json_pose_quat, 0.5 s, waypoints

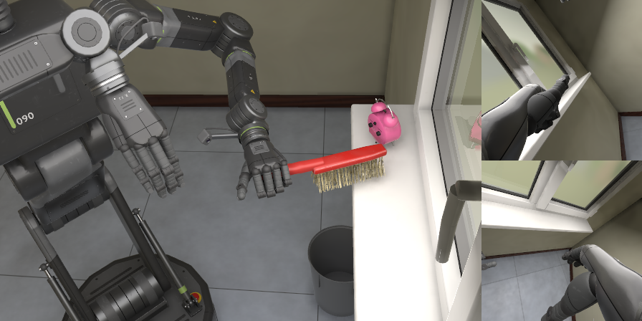R 431 73 270, 0 0 -100, 100 0 0, 96, tips 15 -12 123, 21 106 124, 4 106 125, -13 107 122, -28 104 102. L 463 257 37, 63 -29 -72, -67 28 -69, 0, tips 65 -95 80, 22 -43 66, 5 -39 64, -12 -39 65, -28 -42 69. Camera 1033 -142 867, -60 37 -70, 61 79 -10
{"right": {"position": [0.431, 0.073, 0.270], "rotation": [0.000, -0.707, -0.707, 0.001], "gripper": 0.096, "thumb": [0.015, -0.012, 0.123], "index": [0.021, 0.106, 0.124], "middle": [0.004, 0.106, 0.125], "ring": [-0.013, 0.107, 0.122], "little": [-0.028, 0.104, 0.102]}, "left": {"position": [0.463, 0.257, 0.037], "rotation": [0.197, -0.509, 0.776, -0.316], "gripper": 0.000, "thumb": [0.065, -0.095, 0.080], "index": [0.022, -0.043, 0.066], "middle": [0.005, -0.039, 0.064], "ring": [-0.012, -0.039, 0.065], "little": [-0.028, -0.042, 0.069]}}

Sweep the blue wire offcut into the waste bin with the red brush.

{"right": {"position": [0.430, 0.073, 0.270]}, "left": {"position": [0.417, 0.267, 0.038], "rotation": [0.167, -0.440, 0.821, -0.324], "thumb": [0.064, -0.095, 0.080], "index": [0.022, -0.044, 0.063], "middle": [0.006, -0.042, 0.061], "ring": [-0.012, -0.041, 0.062], "little": [-0.028, -0.042, 0.068]}}
